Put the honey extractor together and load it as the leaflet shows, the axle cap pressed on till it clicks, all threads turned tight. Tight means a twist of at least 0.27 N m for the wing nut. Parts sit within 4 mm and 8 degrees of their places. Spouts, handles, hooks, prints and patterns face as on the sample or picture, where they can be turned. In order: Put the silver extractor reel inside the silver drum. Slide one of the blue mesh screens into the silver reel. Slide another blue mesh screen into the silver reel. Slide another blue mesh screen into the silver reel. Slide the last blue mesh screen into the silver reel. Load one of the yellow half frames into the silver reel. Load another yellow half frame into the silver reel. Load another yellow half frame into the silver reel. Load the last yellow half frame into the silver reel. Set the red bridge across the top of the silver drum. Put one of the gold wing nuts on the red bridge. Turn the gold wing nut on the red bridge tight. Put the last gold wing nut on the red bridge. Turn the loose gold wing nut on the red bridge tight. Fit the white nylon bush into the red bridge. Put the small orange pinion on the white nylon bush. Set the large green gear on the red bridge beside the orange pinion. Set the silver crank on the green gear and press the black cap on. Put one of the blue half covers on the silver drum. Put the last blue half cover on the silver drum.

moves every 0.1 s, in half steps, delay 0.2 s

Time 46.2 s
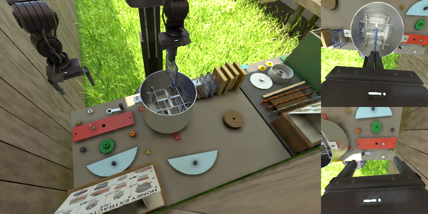C559 R414632352500600500407500462110e378539413 L510626385497600500405497468002e578531417

L429540462
L442544469
L467546481
L487548494
L498558501
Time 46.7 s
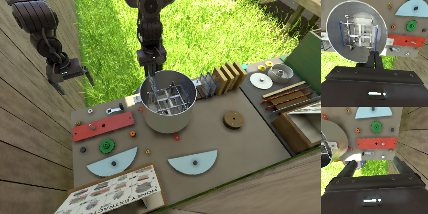C559 R414632352500600500407500462110e378539413 L489637374496600499405496468002e555538407

L503568501
L501564502
L499550503
L499532503
L501518504
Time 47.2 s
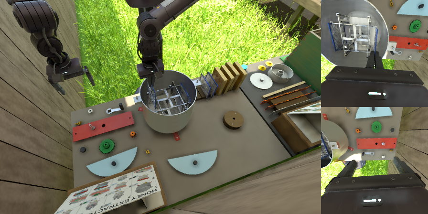C559 R415632353500600500407500462110e378539413 L488654373496600499405496468002e550549404

L503506503
hold
hold
hold
hold
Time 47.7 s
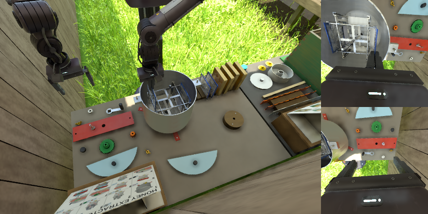C559 R414632353500600500407500462110e378539413 L488658373496600499405496468002e549552404

hold
L501498504
L504498505
hold
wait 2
L499500503
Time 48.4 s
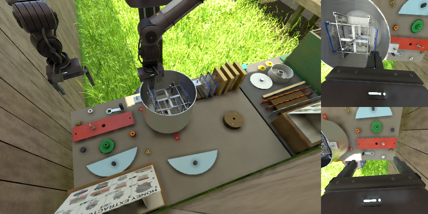C559 R414632353500600500407500462110e378539413 L488658373496600499405496468002e550552404

L497504503
L499506503
L501508504
L501508504
L501508504
L501508504
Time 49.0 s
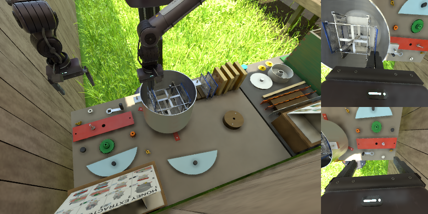C559 R414632353500600500407500462110e378539413 L487659373496600499405496468002e549553404

L501508502
L503508501
L503508501
L501506504
hold
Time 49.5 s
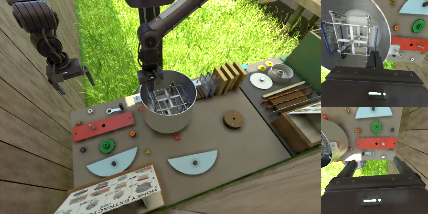C559 R414632353500600500407500462110e378539413 L487662373496600499405496468002e548555404

hold
hold
L501516502
L501538502
L499552503
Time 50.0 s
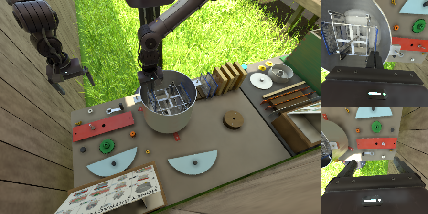C559 R414632353500600500407500462110e378539413 L487664373496600499405496468002e548556404

L501558502
L501560502
L499558503
L499546503
L501536502
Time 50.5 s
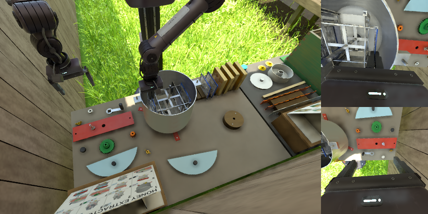C559 R414632353500600500407500462110e378539413 L487680373496600499405496468002e543566404

L503524501
L501516504
L501506504
hold
hold
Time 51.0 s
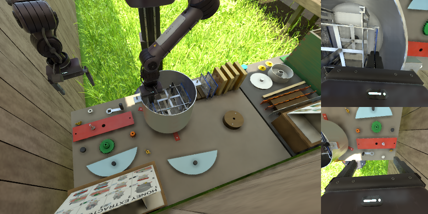C559 R414632353500600500407500462110e378539413 L486688373496600499405496468002e540573405

L501498502500500500523
hold
hold
hold
hold
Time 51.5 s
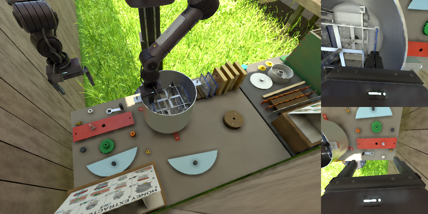C559 R414632353500600500407500462110e378539413 L486688373496600499405496468002e540573405

hold
L503498503
hold
hold
hold
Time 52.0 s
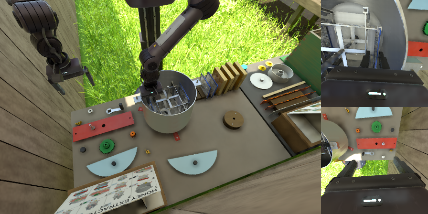C559 R414632353500600500407500462110e378539413 L486688373496600499405496468025e540573405

hold
hold
hold
hold
hold
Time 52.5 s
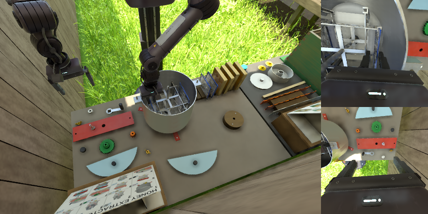C559 R414632353500600500407500462110e378539413 L486688373496600499405496468025e540573405

hold
L503474503
L503448503
L506438504
L508438510
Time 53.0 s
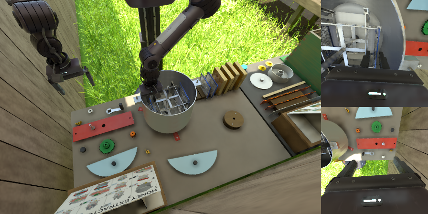C559 R414632353500600500407500462110e378539413 L486684373496600499405496468025e541572405

L520438522
L536440537
L558444552
L572452562499500498500
L582464566501500497500
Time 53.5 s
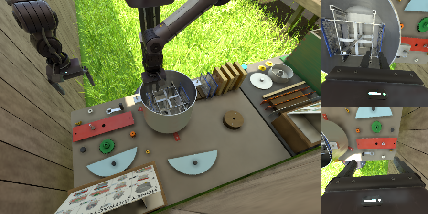C559 R414632353500600500407500462110e378539413 L492668379496600498405496468025e552560404

L587474567
L591486565
L592494562
L595502559501500497500e576488545
L596510557e577494553
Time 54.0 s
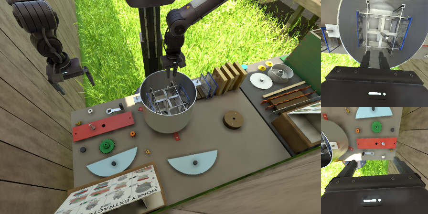C559 R414632353500600500407500462110e378539413 L516660396497600498405497468025e577552411

L594516553e585520567
L596522552502500499500e588538581
Re506498493 L595530550e579538589
L594536546e568536596
Re506500493 L592544543501500497500e557540595
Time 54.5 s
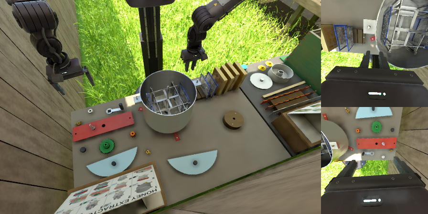C559 R414632353500600500407500462110e378539413 L542664410498600499405498468025e601555429

L589550540e543534591
L585560535e529526577
L577570532e517526560
L563572522499502498500e505524528
L545570515
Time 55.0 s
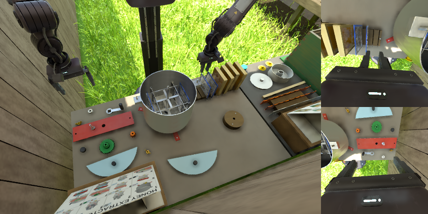C559 R415632353500600500407500462110e378539413 L567679421499600500405499468025e615564455

L523554510
L509534505e496524500
L501516502
hold
hold
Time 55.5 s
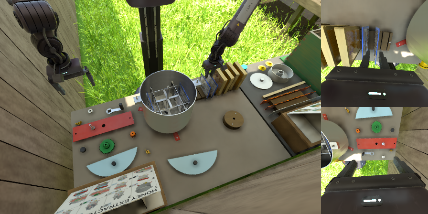C559 R415632352500600500407500462110e378539413 L575694424500600500405500468025e615570459

hold
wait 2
L498498501
hold
L498500501
L498500501
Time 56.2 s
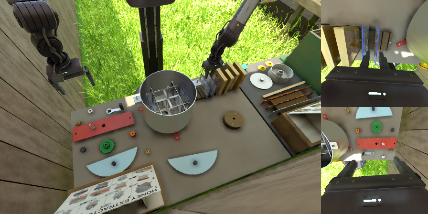C559 R415632353500600500407500462110e378539413 L575694424500600500405500468025e615571459

hold
hold
L499516503
L499534503
L501540502
L500538500
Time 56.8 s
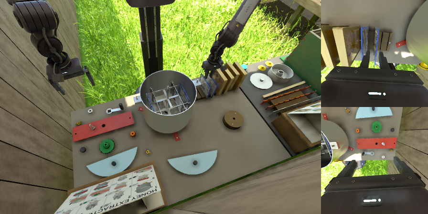C559 R415632353500600500407500462110e378539413 L575696424500600500405500468025e615572458

L499532503
L499522503
L501510502
hold
hold
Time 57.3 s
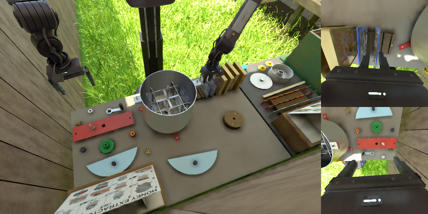C559 R415632353500600500407500462110e378539413 L575705424500600500405500468025e612577454

L499500503500500500475
hold
hold
hold
L501498502
hold
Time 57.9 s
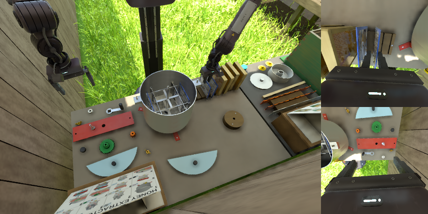C559 R415632353500600500407500462110e378539413 L575706424500600500405500468012e612577454

hold
hold
L500474500
L500448500
L499432503
L497420503500498500500
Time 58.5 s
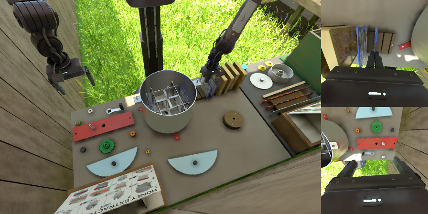C559 R415632353500600500407500462110e378539413 L575704424500600500405500468002e613576455

L495408498500492500500
L493402492500484500500
L487400490502476499500e508466514
L483398483502470499500
L476402477500464500500
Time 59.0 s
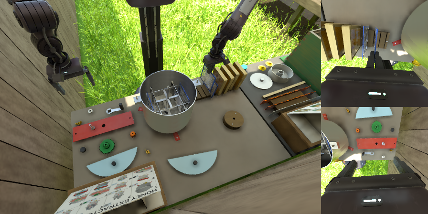C559 R415632353500600500407500462110e378539413 L574681423500600499407500462002e617566465

L470406473500462500500
L465410467500462500500
L458414461500460500500e487474441
Re505498496 L453420452501458502500e479460426
L449426447501458502500e471446421
